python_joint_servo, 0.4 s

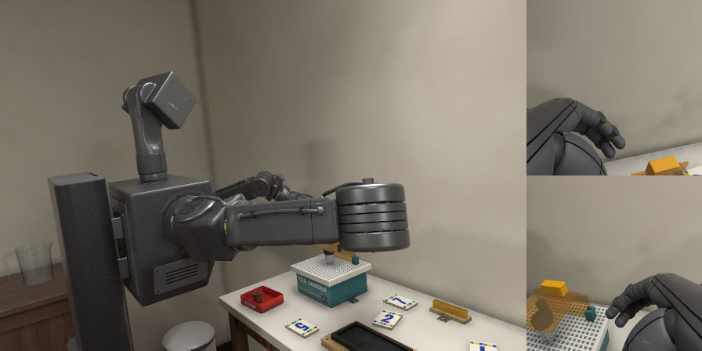R joints 112 69 -123 126 58 -23 96, 490 -147 987, 3 71 -71, 100 -4 0, 44, tips 12 11 104, 20 67 105, 6 68 106, -8 34 55, -18 33 50. L joints 62 46 -57 111 61 -53 78, 560 61 1017, 1 -73 -69, -100 -3 1, 30, tips 12 -18 105, 20 -60 105, 5 -60 106, -8 -34 56, -18 -33 50. Torso joints 686. Base. Camera -194 -845 1321, 53 84 -13, 83 -54 -10
right.servo_j([1.949, 1.206, -2.151, 2.199, 1.006, -0.408, 1.671])
right.gripper.move(0.044)
right.move_thumb(0.012, 0.011, 0.104)
right.move_index(0.020, 0.067, 0.105)
right.move_middle(0.006, 0.068, 0.106)
right.move_ring(-0.008, 0.034, 0.055)
right.move_little(-0.018, 0.033, 0.050)
left.servo_j([1.081, 0.803, -0.995, 1.932, 1.058, -0.920, 1.360])
left.gripper.move(0.030)
left.move_thumb(0.012, -0.018, 0.105)
left.move_index(0.020, -0.060, 0.105)
left.move_middle(0.005, -0.060, 0.106)
left.move_ring(-0.008, -0.034, 0.056)
left.move_little(-0.018, -0.033, 0.050)
torso.move(0.686)
base.move(0.000, 0.000, 0.000)

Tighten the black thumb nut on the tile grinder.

right.servo_j([1.948, 1.205, -2.151, 2.198, 1.006, -0.408, 1.672])
right.move_thumb(0.012, 0.010, 0.104)
left.servo_j([1.079, 0.883, -0.968, 1.969, 1.138, -0.915, 1.316])
left.move_thumb(0.013, -0.018, 0.105)
left.move_middle(0.005, -0.061, 0.106)
left.move_ring(-0.009, -0.034, 0.055)
left.move_little(-0.018, -0.033, 0.049)
